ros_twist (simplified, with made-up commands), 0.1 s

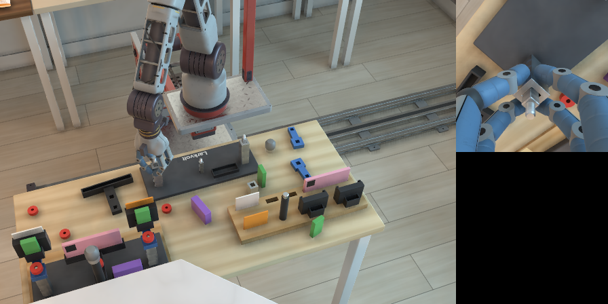R 629 -257 96, -1 1 -100, 69 72 0, 3, tips 19 -9 146, 18 10 146, -18 8 146, -18 -9 147. Base. Camera 1684 -419 1311, -63 23 -74, 35 94 0

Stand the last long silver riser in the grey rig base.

twist: {linear: {x: 0.002, y: 0.003, z: 0.001}, angular: {x: 0.00, y: 0.00, z: 0.00}}
gripper: {position: 0.005}
thumb: {thumb_x: -0.005, thumb_y: -0.022, thumb_z: 0.004}
index: {index_x: 0.000, index_y: 0.021, index_z: 0.000}
middle: {middle_x: 0.000, middle_y: 0.029, middle_z: 0.000}
ring: {ring_x: 0.000, ring_y: -0.034, ring_z: -0.001}
cmd_vel: {linear: {x: 0.000, y: 0.000}, angular: {z: 0.00}}
